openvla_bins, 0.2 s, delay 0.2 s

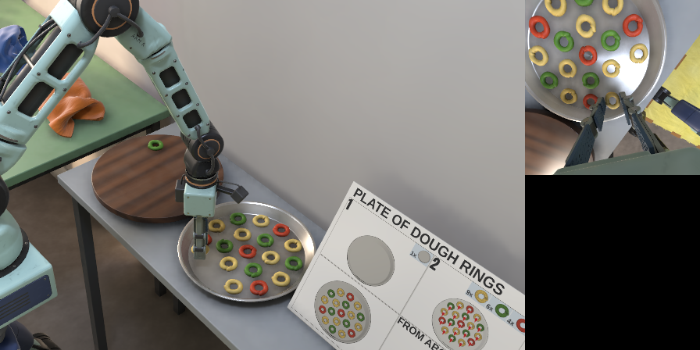R -132 147 1468, -7 77 64, -3 64 -77, 33. Base. Camera 1110, 6 -77 -64

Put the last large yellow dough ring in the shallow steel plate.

127 134 133 128 128 128 57 128 128 128
